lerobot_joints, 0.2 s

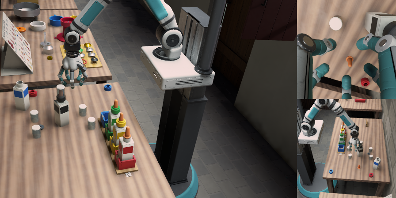R joints 6 28 115 1 37 24, 533 -50 201, 0 1 -100, 86 -51 0, 65, tips 0 -40 147, 38 -13 147, 24 33 146, -24 33 146, -39 -12 146. Torso joints 771. Base. Camera 737 1358 1093, -34 -75 -56, -94 34 11
{"j1.pos": 6.4, "j2.pos": 27.8, "j3.pos": 115.0, "j4.pos": 0.6, "j5.pos": 37.2, "j6.pos": 24.0, "grip.pos": 41, "thumb_x.pos": 0.0, "thumb_y.pos": -40.1, "thumb_z.pos": 146.6, "index_x.pos": 38.2, "index_y.pos": -12.8, "index_z.pos": 146.8, "middle_x.pos": 23.8, "middle_y.pos": 32.5, "middle_z.pos": 146.1, "ring_x.pos": -23.6, "ring_y.pos": 33.1, "ring_z.pos": 146.4, "little_x.pos": -38.6, "little_y.pos": -12.1, "little_z.pos": 146.3, "t1.pos": 770.9, "forward.pos": 0.0, "left.pos": 0.0, "turn_left.pos": 0.0}

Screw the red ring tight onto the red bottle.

{"j1.pos": 11.8, "j2.pos": 34.2, "j3.pos": 107.0, "j4.pos": 0.1, "j5.pos": 39.0, "j6.pos": 11.3, "grip.pos": 41, "thumb_x.pos": 0.0, "thumb_y.pos": -39.8, "thumb_z.pos": 146.9, "index_x.pos": 38.1, "index_y.pos": -12.6, "index_z.pos": 146.9, "middle_x.pos": 24.6, "middle_y.pos": 32.5, "middle_z.pos": 146.1, "ring_x.pos": -22.9, "ring_y.pos": 33.7, "ring_z.pos": 146.4, "little_x.pos": -38.5, "little_y.pos": -11.4, "little_z.pos": 146.6, "t1.pos": 770.9, "forward.pos": 0.0, "left.pos": 0.1, "turn_left.pos": 0.0}
